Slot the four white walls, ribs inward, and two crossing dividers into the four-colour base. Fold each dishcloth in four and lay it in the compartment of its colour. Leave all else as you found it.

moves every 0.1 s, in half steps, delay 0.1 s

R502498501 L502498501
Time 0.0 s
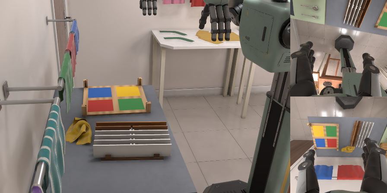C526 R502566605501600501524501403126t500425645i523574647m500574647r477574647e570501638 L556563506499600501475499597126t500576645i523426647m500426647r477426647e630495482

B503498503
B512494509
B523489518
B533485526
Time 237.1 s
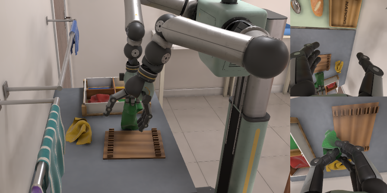C526 R490658556500600500507500400001t500494644i523499645m500512648r477497645e486549620 L487623460458591493410458486099t500559646i523443647m500442647r477442647e571557419

R504510472
R502512475
R502514475
R504514474
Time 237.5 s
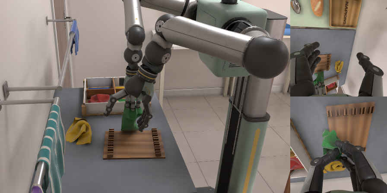C526 R491661549500600500507500400001t500494644i523499645m500512648r477497645e486551613 L487623460458591493410458486099t500559646i523443647m500442647r477442647e571557419

R502514475
R503514477
R503516479
R503518477
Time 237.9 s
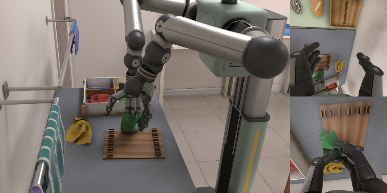C526 R491664543500600500507500400001t500494644i523499645m500512648r477497645e486554607 L487623460458591493410458486099t500559646i523443647m500442647r477442647e571557419

R503518477
R503518477
R503518479
R503518479
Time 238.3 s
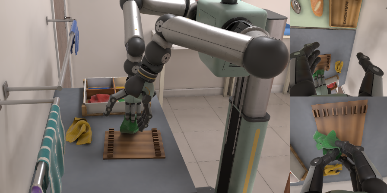C526 R491669538500600500507500400001t500494644i523499645m500512648r477497645e486558601 L487623460458591493410458486099t500559646i523443647m500442647r477442647e571557419

R503518479e505514470
R503518479e506510472
R502520481
R502520481
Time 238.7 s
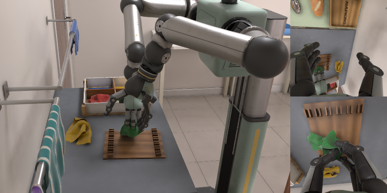C526 R492673533500600500507500400001t500494644i523499645m500512648r477497645e488561595 L487623460458591493410458486099t500559646i523443647m500442647r477442647e571557419

R504520481
R502522483
R503522485
R503520485
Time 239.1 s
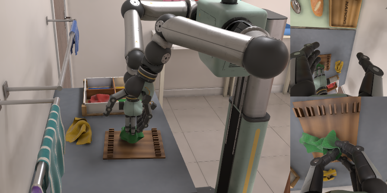C526 R492678528500600500507500400001t500494644i523499645m500512648r477497645e489565590 L487623460458591493410458486099t500559646i523443647m500442647r477442647e571557419

R503520485
R503520485
R503520487
R501520487
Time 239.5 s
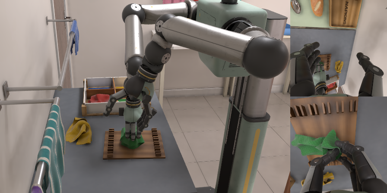C526 R492683524500600500507500400001t500494644i523499645m500512648r477497645e490569586 L487623460458591493410458486099t500559646i523443647m500442647r477442647e571557419

R501520487
R504518489
R502516491
R502516491
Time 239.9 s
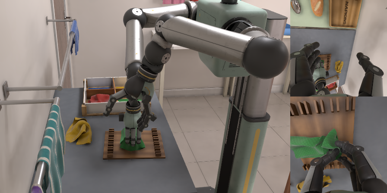C526 R492688521500600500507500400001t500494644i523499645m500512648r477497645e492573583 L487623460458591493410458486099t500559646i523443647m500442647r477442647e571557419

hold
hold
hold
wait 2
R501506498
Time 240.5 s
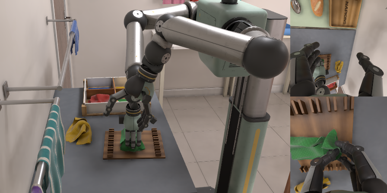C526 R492690520500600500507500400001t500494644i523499645m500512648r477497645e492575581 L487623460458591493410458486099t500559646i523443647m500442647r477442647e571557419

R501512496
R503514495e504526493
R501512496e503530497
R501510496e504524493
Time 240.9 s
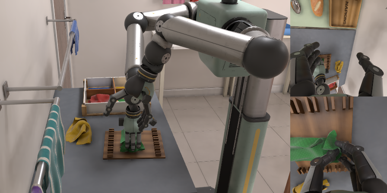C526 R492692519500600500507500400001t500494644i523499645m500512648r477497645e493578580 L487623460458591493410458486099t500559646i523443647m500442647r477442647e571557419

R501508498e504518493
R504504499e503512495
R502502501
hold
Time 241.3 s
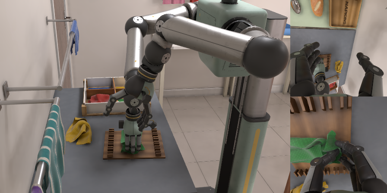C526 R492694517500600500507500400001t500494644i523500645m500512648r477497645e493581580 L487623460458591493410458486099t500559646i523443647m500442647r477442647e571557419

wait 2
R502502501r500501500
Rt500496500i500508502m500499498r500509501
Rt500482502i500520503m500512499r500521502
Rt500473502i500525502m500518499r500532502
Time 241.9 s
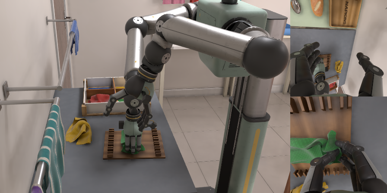C526 R492695517500600500507500400001t500493643i523501645m500512648r477498645e494582580 L487623460458591493410458486099t500559646i523443647m500442647r477442647e571557419

Rt500473501i500526500m500519499r500526500
Rt500477499r500519499
Rt500483499m500506500
Rt500488499r500505500
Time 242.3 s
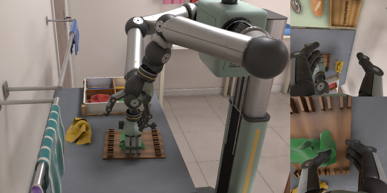C526 R492695517500600500507500400040t500471645i523526647m500529647r477526647e494582580 L487623460458591493410458486099t500559646i523443647m500442647r477442647e571557419

hold
hold
Rt500505501
Rt500507501
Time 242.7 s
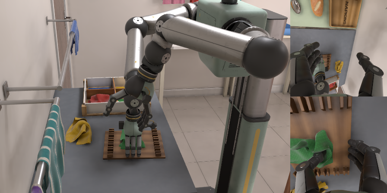C526 R492695517500600500507500400058t500457644i523533646m500533647r477533646e494582580 L487623460458591493410458486099t500559646i523443647m500442647r477442647e571557419

Rt500508501
hold
R500496502t500504500
R501490504t500503500
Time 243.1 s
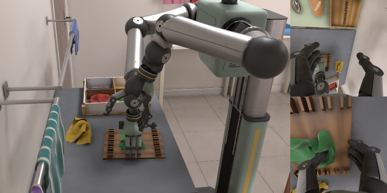C526 R492695517500600500507500400051t500464645i523533646m500533647r477533646e494582580 L487623460458591493410458486099t500559646i523443647m500442647r477442647e571557419

R503484503
R503478503t500501500
R501472506500502500500t500499500
R502464508t500499500
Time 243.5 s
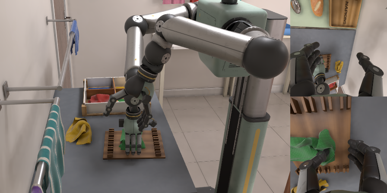C526 R492692518500600500508500400049t500466645i523533646m500533647r477533646e493580581 L487623460458591493410458486099t500559646i523443647m500442647r477442647e571557419

R503460512
R502462518
R502466524
R504468526
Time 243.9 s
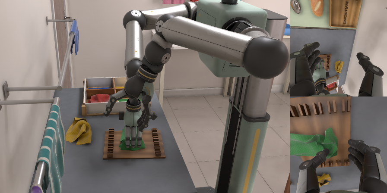C526 R492685519500600500507500400050t500466645i523533646m500533647r477533646e491575584 L487623460458591493410458486099t500559646i523443647m500442647r477442647e571557419

R503470530500502500500
R505470530
R505470530
R503470530e493474524
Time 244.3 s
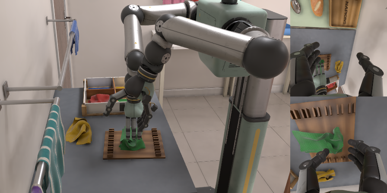C526 R493678526500600500506500400050t500465645i523533646m500533647r477533646e488571591 L487623460458591493410458486099t500559646i523443647m500442647r477442647e571557419

R503474528
R504476524
R505480519
R504486516500502500500
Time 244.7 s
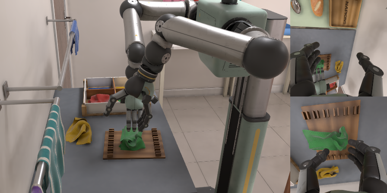C526 R493672531500600500506500400050t500465645i523533646m500533647r477533646e487566597 L487623460458591493410458486099t500559646i523443647m500442647r477442647e571557419

R500492510
R501496506
hold
hold
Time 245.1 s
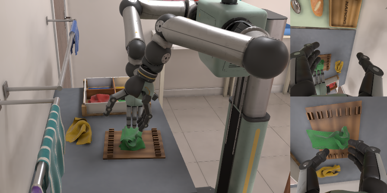C526 R493670533500600500505500400050t500465645i523533646m500533647r477533646e486565599 L487623460458591493410458486099t500559646i523443647m500442647r477442647e571557419

Li500499500
Lt500503500i500493499m500498500r500493499
Lt500508501i500479496m500493501r500479496
Lt500512500i500467490m500488500r500467490
Lt500510500i500467487m500487499r500467486
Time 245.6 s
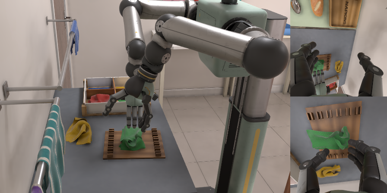C526 R493670533500600500505500400050t500465645i523533646m500533647r477533646e486564599 L487623460458591493410458486109t500564646i523429645m500437647r477429645e571557419

Lt500509499i500478488m500491499r500478488
Lt500506499i500489493
Li500493494r500494495
Lr500495496
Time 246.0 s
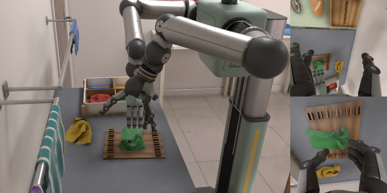C526 R493670533500600500505500400050t500465645i523533646m500533647r477533646e486565599 L487623460458591493410458486126t500574645i523402633m500426646r477402633e571557419

Ri500501500
Rt500495501i500509502m500505501r500509502
Rt500482504i500524502m500518503r500524502
Rt500469503i500554492m500531502r500554492
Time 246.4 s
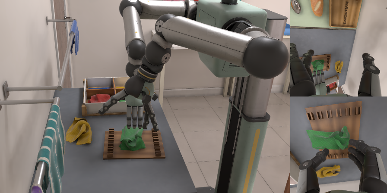C526 R493670533500600500505500400054t500463646i523538648m500535647r477537648e486565599 L487623460458591493410458486126t500576645i523397629m500426646r477397629e571557419

Rt500465499i500554486m500534499r500554485
Rt500475497i500541483m500524497r500541483
Rt500485496i500520488r500521487
Ri500510492m500505498r500511493
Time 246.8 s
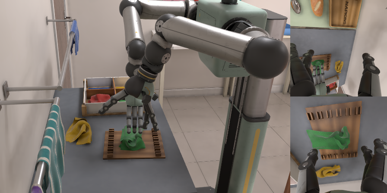C526 R493670533500600500505500400123t500430647i523595635m500571648r477595635e486565599 L487623460458591493410458486126t500576645i523397629m500426646r477397629e571557419

Ri500506495r500506496
Rt500499499m500500499 Lt500498500m500502500
R501498506500496500500t500504500m500495500 L504504507t500495500m500506500
R502498508500490500500t500507500m500492500 L507510513501500496500t500492500m500508500
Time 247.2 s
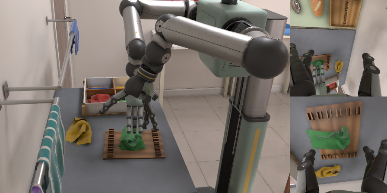C526 R493670533500600500505500400126t500426645i523603629m500573647r477602629e486565599 L487623460458591493410458486126t500574645i523397629m500427647r477397629e571557419

R505498511500484500500t500510500m500490500 L511518520502502491500t500490500m500510500
R505498513500478500500t500510500m500490500 L514526523502504489500t500489500m500510500e479490507
R504500518500472500500t500508500m500490500 L517536529501504487500t500491500m500511500e470480513
R507500519500468500500t500507499m500489500 L519540535501504485500t500493500m500511500
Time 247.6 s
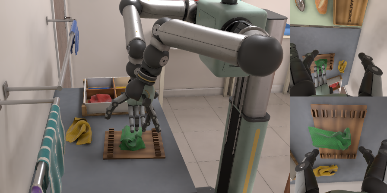C526 R494670535500600500519500402106t500437646i523603629m500561647r477601630e486563600 L489629464464593495408464487105t500563645i523397629m500440647r477397629e568556420

R505498521500468500500t500506499m500489500 L521542536500504484500t500494500m500511500
R505498521500466500500t500506499m500489500 L521544536502504483500t500494499m500511500
R507498521500466500500t500507500m500489500 L521542536502504483500t500493499m500511500
R507498521500466500500t500508500m500488500 L521542536502504483500t500492499m500512500
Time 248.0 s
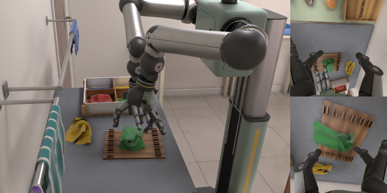C526 R494670540500600500543500410086t500444645i523603629m500548647r477601630e486561603 L493639472476597497403476490085t500556645i523397629m500453647r477397629e560554423

R505498521500466500500t500508500m500488500e500484510 L521544536502504483500t500492500m500512500
R507498521500466500500t500509500m500488500 L519544537502504483500t500491500m500512500
R507498521500466502500t500509500m500495500 L519542537500504484500t500491500m500505500
R507500521500466500500t500509500m500495500 L519540537501504485500t500491500m500505500
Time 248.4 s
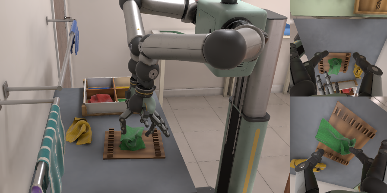C526 R495670543500600500563500422066t500451645i523603629m500535647r477601630e486558605 L496648479488599499401488492065t500548645i523397629m500465647r477397629e550555427

R505500521500466500500t500509500m500497500 L515538538501502487500t500491500
R506502523500466500500t500509500 L514536542502502489500t500490500e455508527
R508504523500466500500t500506500 L513534544501502494500t500499500m500503500e457506529
R508506525500466500500t500503499i500498502m500493498r500500499 L511532547501502496500t500497499i500503502m500508498r500503502
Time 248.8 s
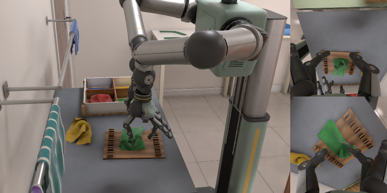C526 R496670548500600500583500444051t500462645i523603629m500531647r477601630e486556608 L500658488498600500400498494050t500537645i523397629m500470647r477397629e539557432

R508506525500468500500t500501500i500499500m500499500r500501499 L510530549t500498500i500500501m500500499r500500501
R508506525498468500500t500504500e502490508 L506528552t500495500m500498500
R508508527498466500500t500503500m500499500e502490508 L507530554t500495500i500498499
R508506527500466502500t500506499i500499500m500493498r500500499e499496513 L504528552t500498500i500500501m500503500
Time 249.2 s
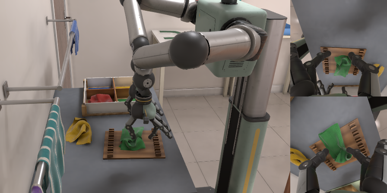C526 R498672553500600500594500467046t500465645i523599632m500529647r477600632e486555611 L501665499500600500400500495046t500534645i523398629m500471646r477398629e530560439

R508506527500466500500t500502500i500502498m500501500r500503497e499500513 L506528550i500499500m500499500e466532537
R508508525500466500500i500505496 L505526548t500499500e467534535
R507506521500470500500m500505501r500503498 L504524544
R506504517500476500500r500503498 L505520538
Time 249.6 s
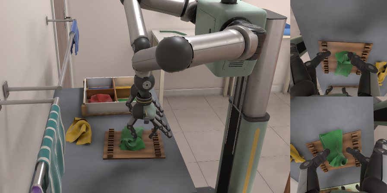C526 R499674559500600500600500493042t500468645i523598633m500528646r477599632e486553613 L502671510500600500400500495044t500533645i523398629m500471646r477398629e522566447

R506504515500482500500r500503497 L505514528t500499500
R505502511500488500500i500502498 L503508520
R503500505500494500500r500502498 L503504512
Rr500504497
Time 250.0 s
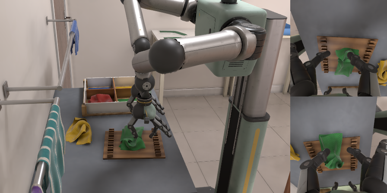C526 R500675561500600500600500505044t500468645i523601630m500530646r477600632e485553615 L502675515500600500400500495044t500532645i523397629m500470646r477398629e517569452

Ri500502498
Rr500502498 L502498500
hold
hold
hold
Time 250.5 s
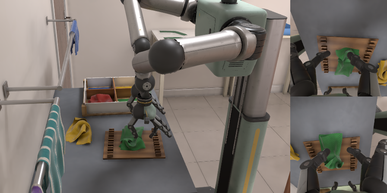C526 R500675561500600500600500505044t500468645i523601631m500530646r477603629e485553615 L502675515500600500400500495044t500532645i523397629m500470646r477398629e517569452

hold
L502498500
hold
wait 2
L502500501500494502500t500497500m500502500
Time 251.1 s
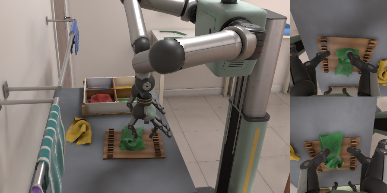C526 R500675561500600500600500505044t500468645i523601631m500530646r477603629e485553615 L502675515500600500400500495044t500532645i523397629m500470646r477398629e517569452

L505500503502488501500t500494500m500506500
L505500503505484503500t500490500m500509500
L505502503505480505500t500498500i500501501m500502500
L505504505505472505500t500495499i500504503m500507499r500503503
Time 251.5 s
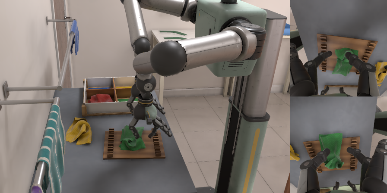C526 R500675561500600500600500505044t500468645i523601631m500530646r477603629e485553615 L502675515498600502401498485032t500526645i523397629m500476646r477398629e518570451

L508504506508468506500t500498500i500500501m500501500r500499500
L508502508510466508500t500496500m500504500
L508502506508466506500t500498500i500499499m500502500r500500499
L508504506508466506500t500500501i500499499m500500501r500499499
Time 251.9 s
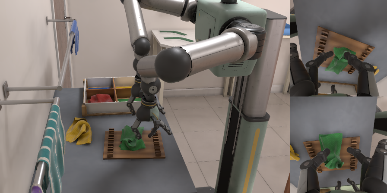C526 R500675561500600500600500505044t500468645i523601631m500530646r477603629e485553615 L503676516493600507407496464027t500524645i523399630m500479646r477398630e522573447

L508504506508466506500t500499500m500500501e510512491
L508504506508466506500t500496499i500501501m500505499r500498499e508508490
L508502508510466506500t500499500i500499500m500501500r500498498
L508504508510466506500t500498500m500504499
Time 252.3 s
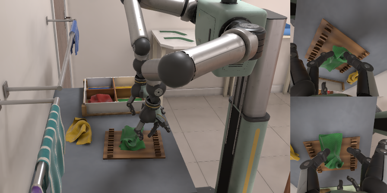C526 R500675561500600500600500505044t500468645i523601631m500530646r477603629e485553615 L504677517486599510420494441024t500522645i523398629m500480647r477399631e524576445

L508504506508466506500t500500501m500499501
L508504506508466506500r500499499
L508502508508466508500
L508504508508466508500m500499500
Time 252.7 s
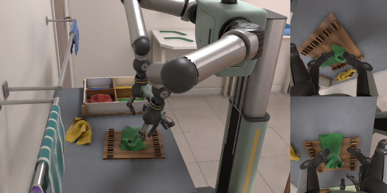C526 R500675561500600500600500505044t500468645i523601631m500530646r477603629e485553615 L505678519479597511438496422022t500521645i523397629m500482647r477398629e526579443

L508504508508466506500
L508504508508466506500e494512508
L506504509508468506500e493512512
L507510511506466509500e483518523
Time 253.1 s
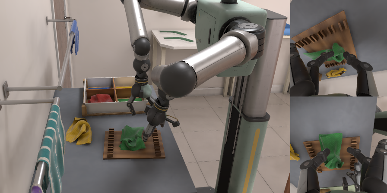C526 R500675561500600500600500505044t500468645i523601631m500530646r477603629e485553615 L506679520470595511460498408023t500521645i523397629m500481647r477397629e525583444

L505516511502466510500
R500498502 L503518514501468512500
L502518516501466512500
L502520516501466512500e452518585
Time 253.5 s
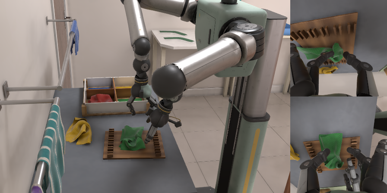C526 R500675561500600500600500505044t500468645i523601631m500530646r477603629e486553615 L507683522460592504488499401023t500521645i523397629m500481647r477397629e520588451

L502520516499468513500e446510603
L501516514499472513500e453504604
L501514512500476510500e465496593
L499510506499480506500e475494570
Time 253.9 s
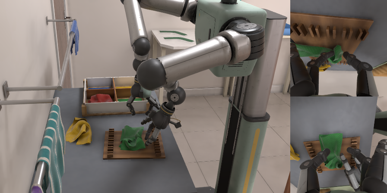C526 R499675561500600500600500505044t500468645i523601631m500530646r477603629e485553615 L506688525453588495511500401023t500521645i523397629m500481647r477397629e509591472

L501506504499486504500e485496549
L502502501
hold
hold
